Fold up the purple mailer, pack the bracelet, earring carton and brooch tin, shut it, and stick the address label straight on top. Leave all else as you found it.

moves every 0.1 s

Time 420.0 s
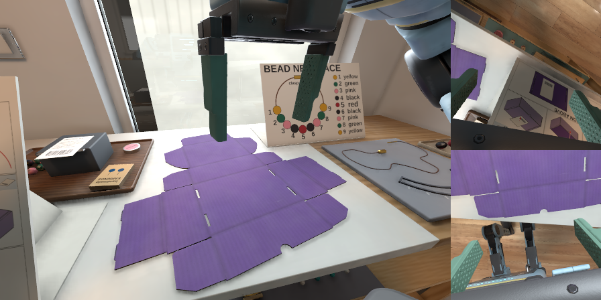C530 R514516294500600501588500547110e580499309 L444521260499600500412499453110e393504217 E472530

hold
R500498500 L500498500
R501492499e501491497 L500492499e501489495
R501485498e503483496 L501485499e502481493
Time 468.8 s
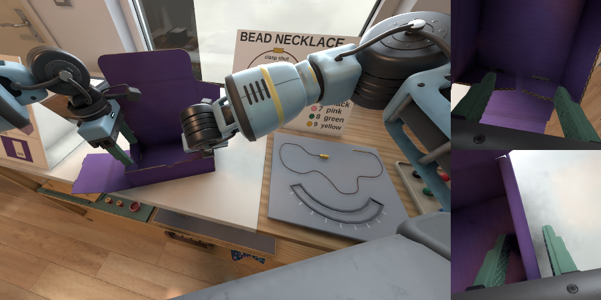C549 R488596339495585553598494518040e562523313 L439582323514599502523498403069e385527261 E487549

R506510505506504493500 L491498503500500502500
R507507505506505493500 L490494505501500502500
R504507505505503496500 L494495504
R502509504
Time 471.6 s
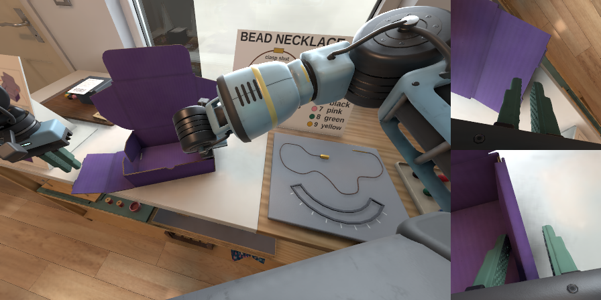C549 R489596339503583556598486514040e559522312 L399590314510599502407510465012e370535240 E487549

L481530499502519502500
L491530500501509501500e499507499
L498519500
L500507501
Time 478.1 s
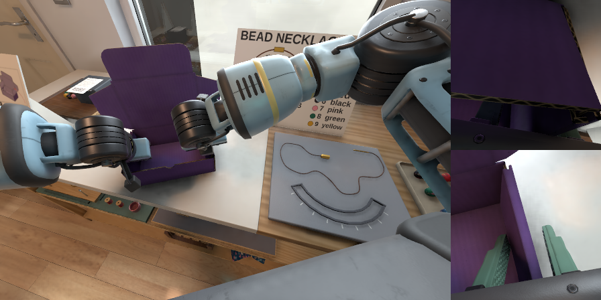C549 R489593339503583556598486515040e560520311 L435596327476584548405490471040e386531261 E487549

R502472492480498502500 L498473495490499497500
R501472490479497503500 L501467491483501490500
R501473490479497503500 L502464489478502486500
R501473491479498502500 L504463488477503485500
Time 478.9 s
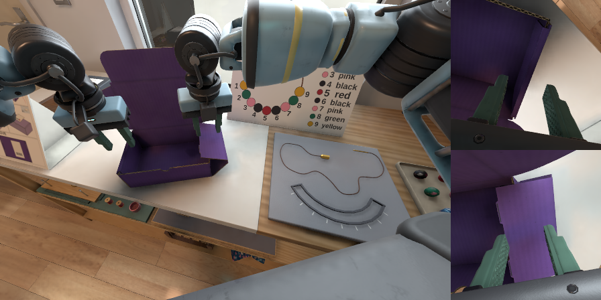C549 R490575334497599514597500524043e568517311 L436575322497599513403500477043e385522259 E487549

R500501500
hold
L500500499
hold
L500499499
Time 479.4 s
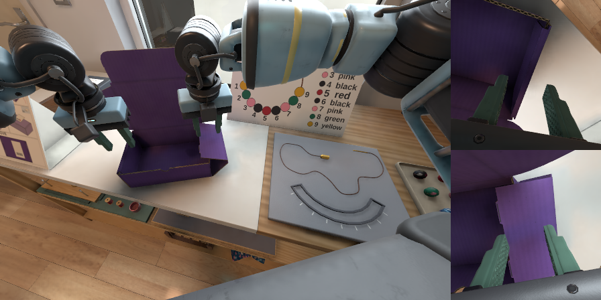C549 R490575334497599514597500524043e568518311 L436576322497599513403500476043e385522259 E487549

hold
hold
R502500497498502500523 L501502501500502500500
R505499495496504499540 L503504502500504500500
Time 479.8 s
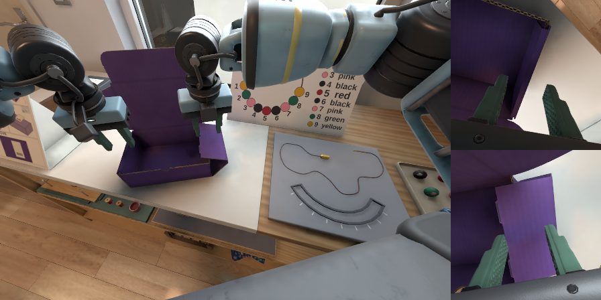C549 R490575333497599513597500523052e568518311 L436576322497599513403500477043e385522259 E487549

R506499494495505499535 L503504503500505500500
R505501494496505499500 L503505503500505500500
R503512496497503499500 L503514502
R501525498 L503522501
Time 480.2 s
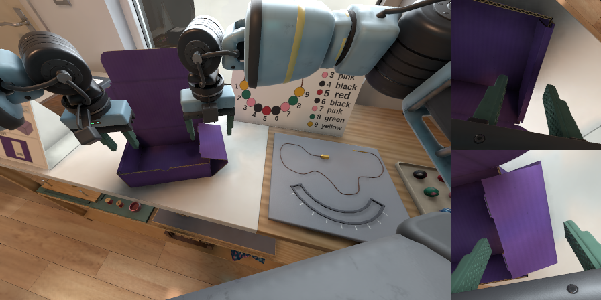C549 R492576331499600507599500517087e568519311 L438579323498599513401500483043e386524260 E487549

R500532500e499513503 L504524501
R499529500e499510502 L505520501
R494517499 L504512500
R488503498
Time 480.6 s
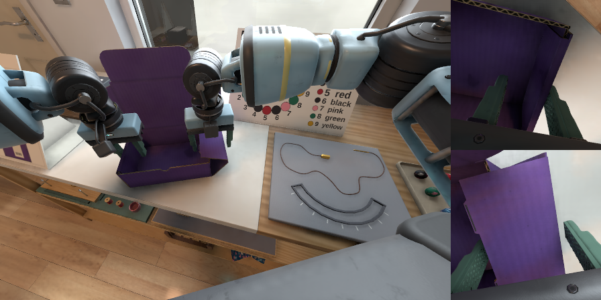C549 R491587331499600506599500517087e567523312 L439586323498599513401500483043e386527261 E487549

R486495498
R486493497500500500497
R486492498
R485493498500500500495
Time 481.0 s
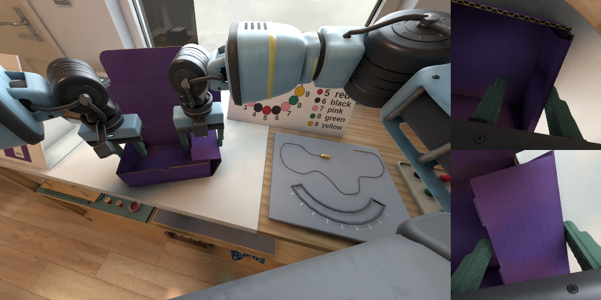C549 R485585330499600506599500517085e561522312 L439586323498599513401500483043e386528261 E487549

R485495498
R487497498500500501476
R497500502
R507505506501500500479
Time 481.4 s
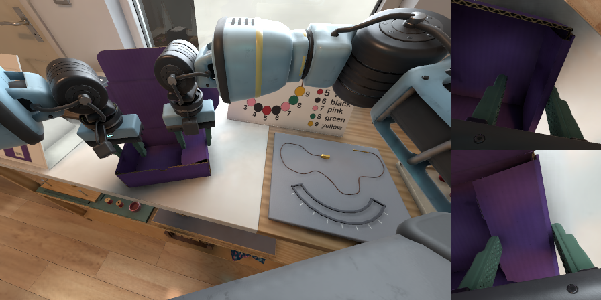C549 R482583330499600506599500516057e558522311 L439587323497599513401500483044e386528261 E487549

R508514508505500501500 L502499500
R506523508510500501491 L501499500
R508523509519501499500 L499498501
R508518509527502496490 L499498500
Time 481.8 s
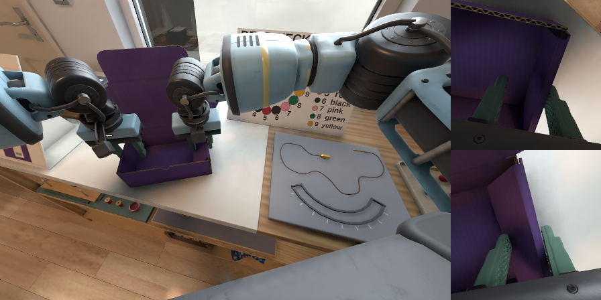C549 R485590333500598522599497515037e560523312 L439586323498599513401500483043e386527261 E487549

R511510508530504495490 L498498499
R511507507529504495489 L498499499
R508509505519503497500
R504511502 L499500501
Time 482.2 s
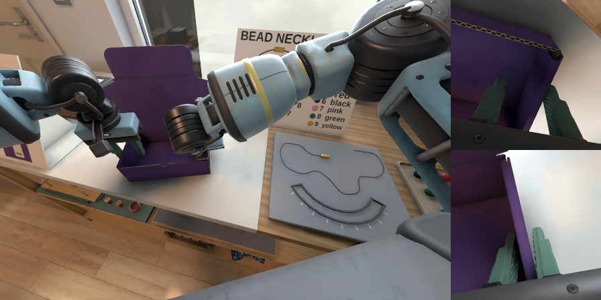C549 R488594336507582557599487507018e556519310 L438585323498599513401500483043e386527261 E487549

R502514501e493504500
R502517501e494504500
R502520501500500498500e494508501
R502522501e494512502
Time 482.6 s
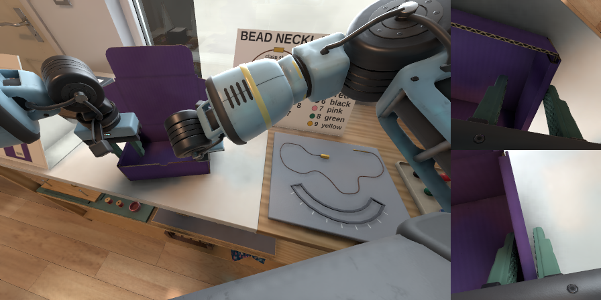C549 R488595336507582556599487507019e555519311 L438585323498599513401500483043e386527261 E487549

R502521501e495511502
R502520502502500499503e496511502
hold
R502519503503500498504
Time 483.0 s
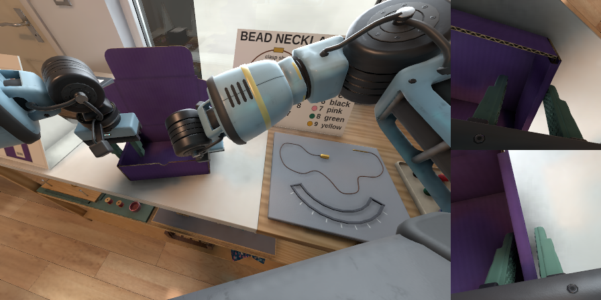C549 R488596336507584554599488507022e555520311 L438586323498599513401500483043e386527261 E487549

R502518503
R502518503505500499510
R501519503505499500500
R500520503504498501500
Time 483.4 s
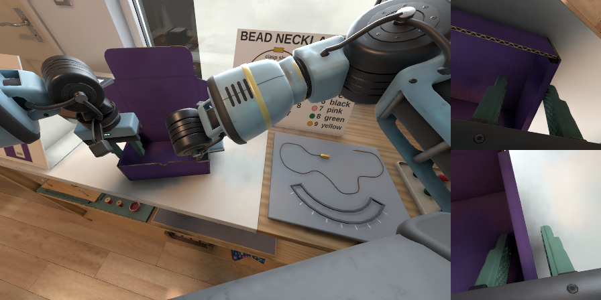C549 R488596336506584554599488508036e556520311 L438585323498599513401500483043e386527261 E487549

R500520503
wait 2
R502519503505500499500
hold
L499502503
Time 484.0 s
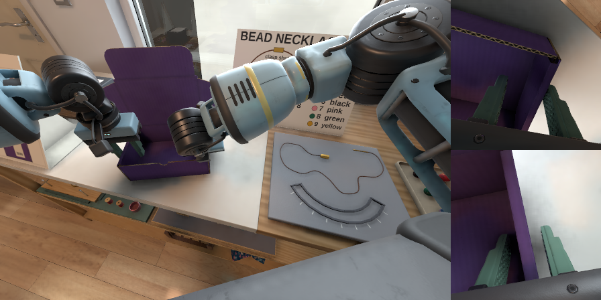C549 R488596336504585553599490509036e556520311 L438585323498599513401500483043e386527261 E487549

hold
L499501503
hold
hold
R502511503 L499494502
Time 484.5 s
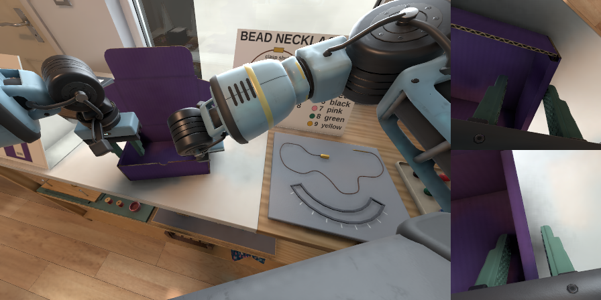C549 R488596336504585553599490509036e556520311 L438585324498599513401500483043e386527261 E487549

R502503504505500499504 L499486502
R502496504 L500481501
R501490503 L500482501
R500491502 L500489501
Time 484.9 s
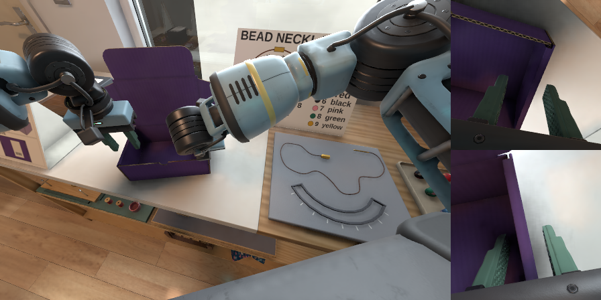C549 R488593336504583556599489509040e557518310 L438578323498599513401500483043e386524260 E487549

R500495501
L500500500
hold
hold
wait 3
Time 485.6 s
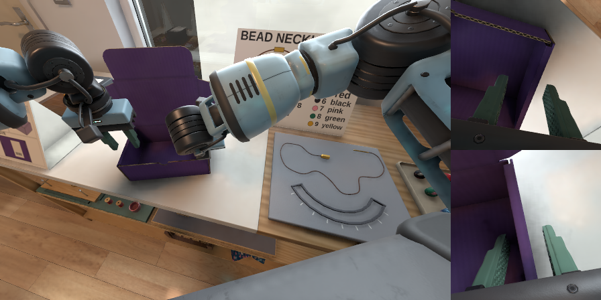C549 R488593336504582557599489509040e557518310 L438577323498599513401500483043e386524260 E487549

L501500498
hold
L500500499
hold
hold
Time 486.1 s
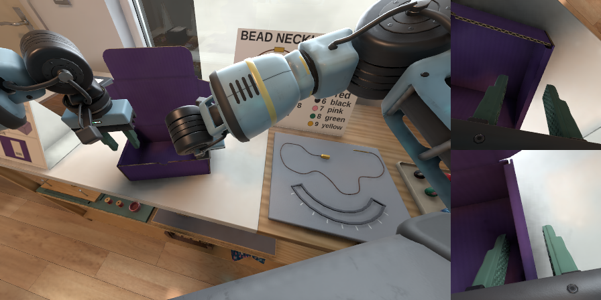C549 R488593336504582557599489509040e557518310 L438577323498599513401500483043e386524260 E487549

R501484497488501501500 L498486499500497500503e500490497
R502467493475501504503 L495473498500493500505
R505458490470502506500 L493474496501488500500
R512461488472505505500 L490487494500484499504
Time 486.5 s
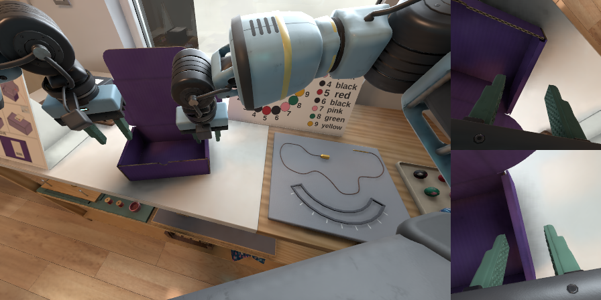C549 R490580333501596527600497509043e564515310 L436569322496599514404501471052e385520258 E487549

R528469486480514505500 L487494494500481499500
R544478482488523504500 L486496493500478499507
R555485480493528503500e551490490 L483495490500473498500
R558487480495529502500e555490485 L479495488500467498506
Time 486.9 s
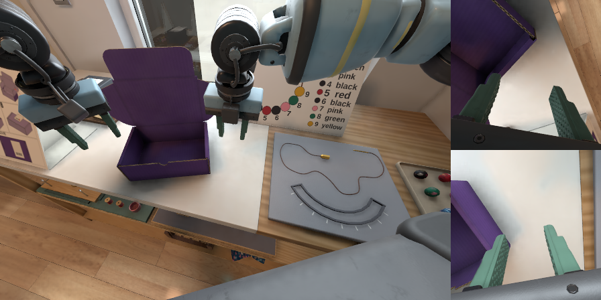C549 R506571326500599511598502481043e582512307 L430567319495599512418503443059e382519254 E487549

R557488480496529501500e554493482 L477495488500464498500
R557489480496530501500e553498479 L477495488500464498507
R557488481496530501500e554499474 L478495488500465498500
R557488480496530501500e552506472 L478495488500465498506
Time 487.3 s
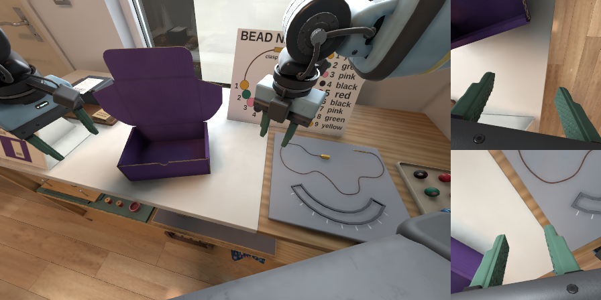C549 R534565317500600505578503437043e606510298 L419564313494599508464505407078e378518248 E487549

R556488480496529501500e551515471 L477494488500464498500
R553490482496527501500e545521472 L477495488500464498506
R534494489497518500500e528514481 L478495488500464498500
R513498496e508506494 L478495488499464498507
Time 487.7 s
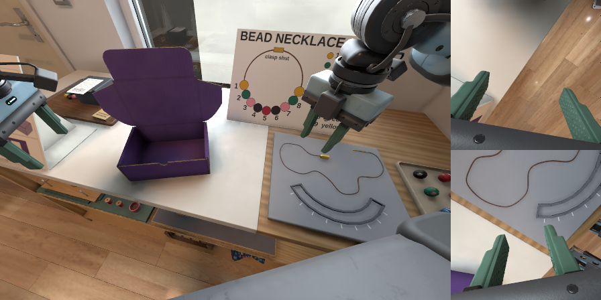C549 R551562312499600500554501416043e624517287 L409562308494600504517505402090e373518241 E487549

Re500501500 L476495488500464498500e492498483
R499500500 L477495488500464498506e492498482
L479495488500464498500e492500482
L478495488500464498507
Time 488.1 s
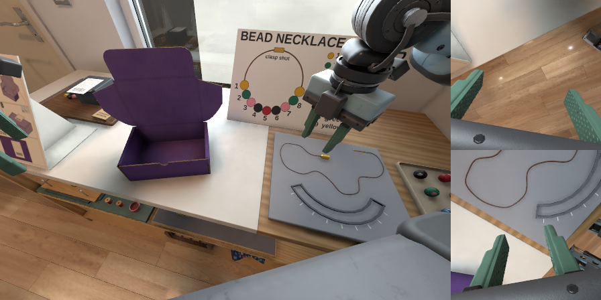C549 R551562311500600500554500416043e624517287 L400560302497600501565503424103e370517234 E487549

L478495488500465498500
L479495489500467498500
L487497493500479499500
hold
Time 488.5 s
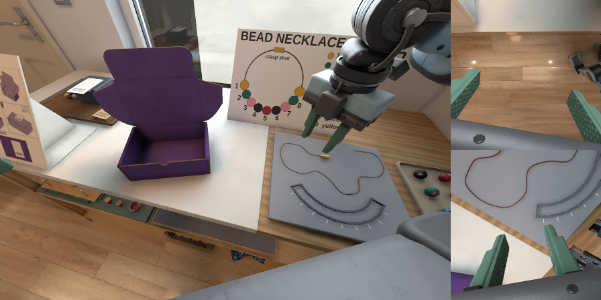C549 R551562311500600500554500416043e624517287 L393558299500600501589500454104e368519227 E487549

hold
hold
L500500500
R500497500e500504502 L500496500e500500502
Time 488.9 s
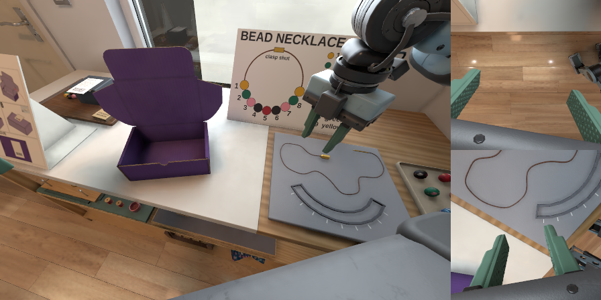C549 R551562311500600500554500416043e624517287 L393558299500600500589500454104e368519227 E487549

R500491500e499506505 L500490500e499501503
R500484500e499503505 L501484500e499498503
R500479500501500500500e498498505 L500479500e500494503
R500474500e497494504 L500474500e501490504
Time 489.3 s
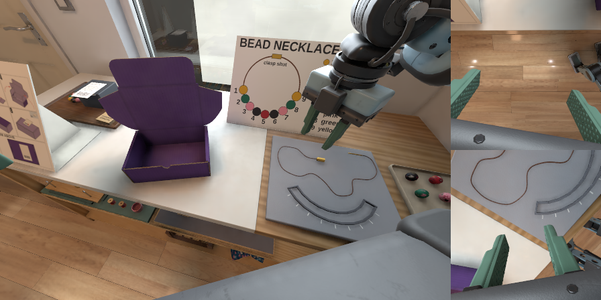C549 R551561313500600501554501416043e623524291 L392557300500600501589501454104e367523230 E487549

R500474500e497491503 L500474500501500500500e501489503
R500478500e497489502 L500477500e501488502
R500479500e498487500 L500479500e501485501
R500479500e498486500 L500479500e502483501
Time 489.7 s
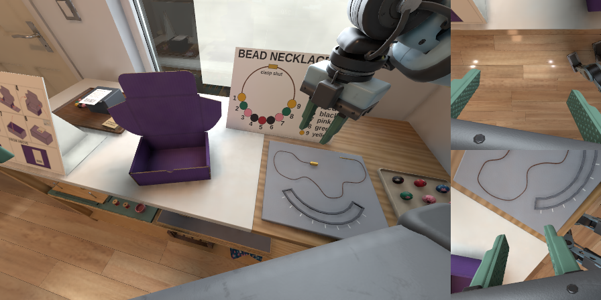C549 R550559316500600501554501416043e621529295 L392556303500600501589501454104e367528234 E487549

R500480500501500500500e498486499 L500479500e502484501
R500482500e499487499 L500482500e501486500
R500481499e498485498 L500481499e502484499
R500477500e498483498 L501477500e503480498
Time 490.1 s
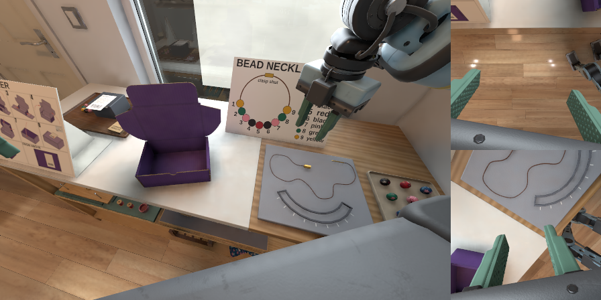C549 R549560320500600502554502416043e620533298 L391556307500600502589501454104e367531238 E487549

R500479500e498483497 L501479500e503480499
R500481500e498483496 L500481500e503482498
R500478500e498481495 L500478500501500500500e504480498
R500478499e497482495 L500478500e505479498
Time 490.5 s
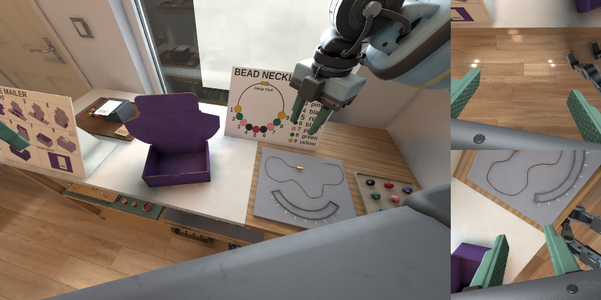C549 R548562326500600502554502416043e617536303 L390558313500600502589501454104e367533244 E487549

R500482499e497484494 L500481500e506481498
R500484500e497485493 L500484500e507482498
R500488501e497487492 L500489501499500500500e508483498
R500496501499500500500e496495495 L500498501498500500500e507492500
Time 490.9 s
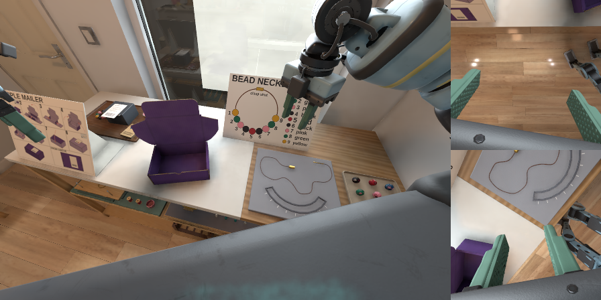C549 R546566335500600502554501416043e614540309 L388562322500600501589501454104e368536252 E487549

R500502501498500499500e496503499 L500503501e504501502
R500503501 L500504501499500500500
hold
R500497500
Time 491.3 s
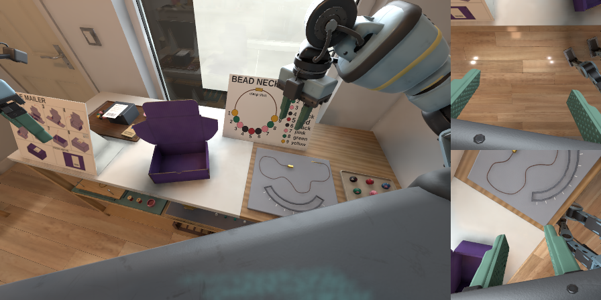C549 R546569336501600499554499416043e612542310 L387565323500600500589500454104e369537254 E487549

hold
hold
B500501499
B500503498
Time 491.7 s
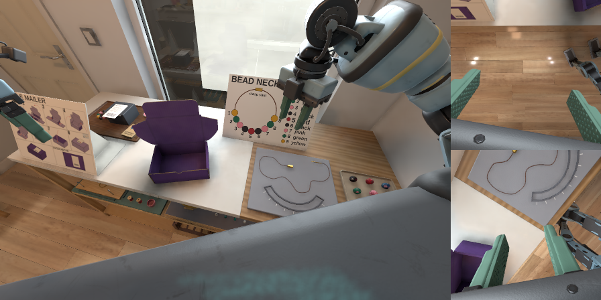C549 R546568336500600500554500416043e612542310 L387565323500600500589500454104e369537254 E487549

B500505496
B499506495
B499508493
B499510492
